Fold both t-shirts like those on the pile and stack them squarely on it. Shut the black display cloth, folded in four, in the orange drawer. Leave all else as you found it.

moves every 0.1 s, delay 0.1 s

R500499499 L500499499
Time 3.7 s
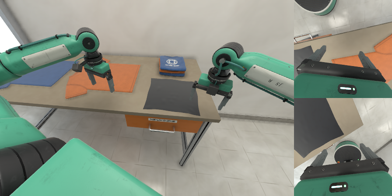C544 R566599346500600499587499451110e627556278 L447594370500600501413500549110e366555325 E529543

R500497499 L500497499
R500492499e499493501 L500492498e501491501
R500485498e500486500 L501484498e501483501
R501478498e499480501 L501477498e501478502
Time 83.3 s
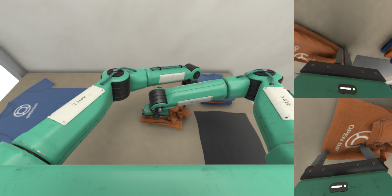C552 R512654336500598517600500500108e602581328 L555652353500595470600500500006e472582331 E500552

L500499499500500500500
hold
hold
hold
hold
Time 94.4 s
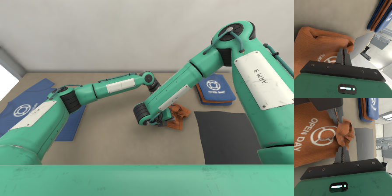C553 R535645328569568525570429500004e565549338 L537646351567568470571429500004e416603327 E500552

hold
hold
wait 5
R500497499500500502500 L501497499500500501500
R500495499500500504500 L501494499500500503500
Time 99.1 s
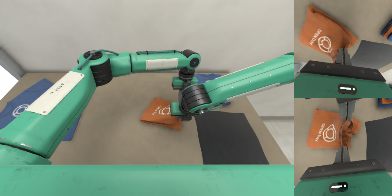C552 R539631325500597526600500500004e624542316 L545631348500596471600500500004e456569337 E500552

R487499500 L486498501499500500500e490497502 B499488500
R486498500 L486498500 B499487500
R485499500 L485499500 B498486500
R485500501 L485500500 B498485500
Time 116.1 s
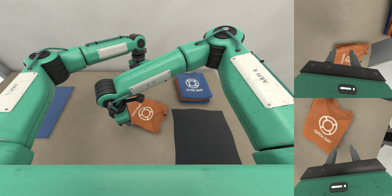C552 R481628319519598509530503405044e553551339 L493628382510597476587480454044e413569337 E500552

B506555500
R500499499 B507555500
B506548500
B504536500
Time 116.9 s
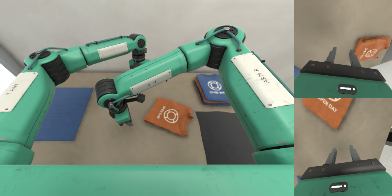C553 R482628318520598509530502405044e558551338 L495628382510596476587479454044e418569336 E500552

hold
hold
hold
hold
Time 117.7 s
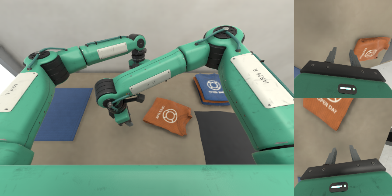C553 R481628319520598509529503404044e556551338 L494628382510597476587479454044e416569336 E500552

R501499503502504499500 L503499497499499499500
R501499504502506500500 L503499496499499499500
R501500505503508500500 L504500496499500498500
R501500506503509499500 L504500495499500498500
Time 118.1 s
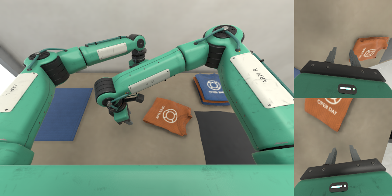C553 R481628321521597510523505403044e556551338 L494628381512596475587478455044e415569336 E500552

R501499507504510499500 L505500495499499498503
R502499508505512499500 L505500494499499498500
R502500509505514498500 L506500493499499497500
R502500510505516498500 L507501493498499496500
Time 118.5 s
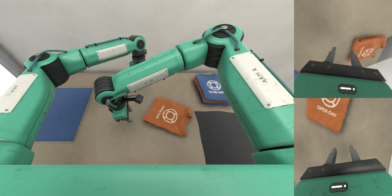C553 R482628323524596511510509401044e555550338 L496629379515595474586475456047e415571336 E500552

R502500511506517498500 L507502493498499496500
R503500510507517498500 L507503493498499496500
R504500509507517498500 L507502493498498496500
R504501508506517498500 L507502493498498497500
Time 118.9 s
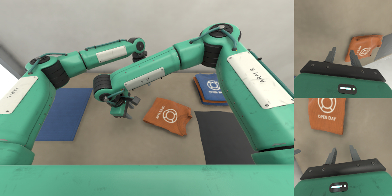C553 R483629329531594513485518403044e553550338 L499630377521593471585468458047e414573335 E500552

R503501508506517498503 L507503493498499497500
R503501508507517498500 L508503493498499496500
R504501507507517498500 L508504493498499496500
R504502506506518499500 L507504493498499496500
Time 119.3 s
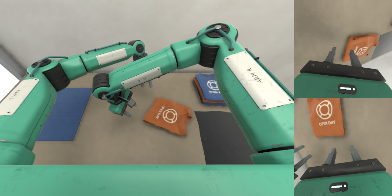C553 R484630332537592513462528412047e550549338 L502631374526591469584463461047e413576335 E500552

R504502505506518499500 L507504494498499496500
R504502505507517498500 L507504494498498496500
R504502504507517498500 L507504494498498496500
R504503503506517498500 L507504494498499497500
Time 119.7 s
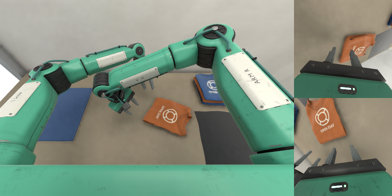C553 R485631335542590512442536427047e549550337 L505633372532589467583457464047e413580334 E500552

R505503502506517498500 L507504494498499497500e502505499
R505503502506517498500 L508505494498499496500e501505499
R505503502506517498500 L507505494498499496500e501508498
R505504501506518498500 L507505495498499496500
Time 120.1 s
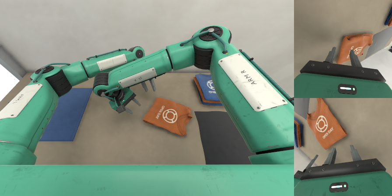C553 R487632337547588508427544447047e547551337 L507636370537586465581451467047e412582333 E500552

R505503500507517498500 L507505495499499496500
R505504499507517498500 L507505495499499497500
R505504499506517498500 L507505495499499497500
R506505499507516497500 L507506495498499496500
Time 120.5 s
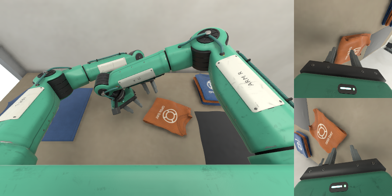C553 R489634337551586504418550472047e547553337 L510638368542583463579446469047e412586332 E500552

R508506499509515496500 L507507495
R509509498510515494500 L506507495499500497500
R511511497509515494500 L507508495499500497500
R511513496508514494500 L506508496499500497500
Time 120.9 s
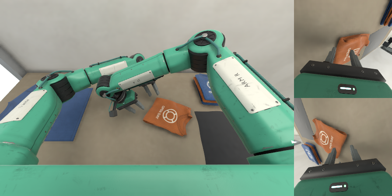C553 R492637337557582502418557497047e545554337 L513641366546580462576442471047e413590331 E500552

R511513497508512495500 L506508497499500497500
R510512496507510495500 L505507497
R509511496506509496500 L504506497500500498500
R508509496505508497500 L504505498500500498500
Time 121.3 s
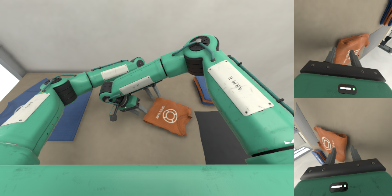C553 R495642336563578500423562517047e543558337 L515645365549577460574439472047e414593330 E500552

R508508497505507497500 L503505498
R506506497504506498500 L503503498499500499500
R505505497503505498500 L503502498
R504504498502504498500 L502501498500500499500
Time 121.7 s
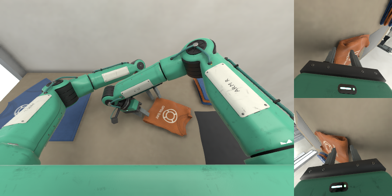C553 R498647335567575498429564530047e543560337 L516647365551576460573437472047e415596330 E500552

R504504498502503499500 L502501498
L501501499
R501500499501501500500
hold
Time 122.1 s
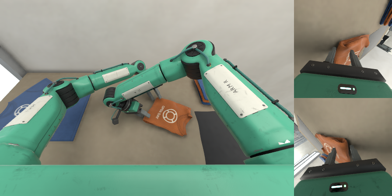C553 R500649334568573497432564536047e543561337 L516648365552575460572436472047e415596329 E500552

hold
R501499499
hold
R501500499 L501500499
R501502499 L501502499
R500503499 L500503499
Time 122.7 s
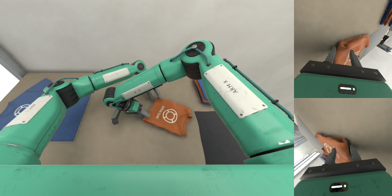C553 R500649334568573497433564536047e543561337 L516648365552576460572436472047e415596329 E500552

R500503499 L500504499
R501503499 L500503499
R501502499
L501501499
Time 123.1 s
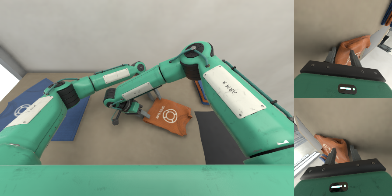C553 R500650334568573497433564536047e542562337 L516650365552576460572436472047e415597329 E500552

R501501499
L501500499500500500503
L501500499500500500503
R502500499 L501501498
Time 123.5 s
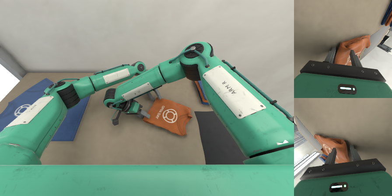C552 R500650335568573497433564537046e542563337 L517650365552575460572436472049e416597329 E500552

R504500498 L502501498
R505501497 L504501497
R506501496 L505500496
R507500496 L506500495
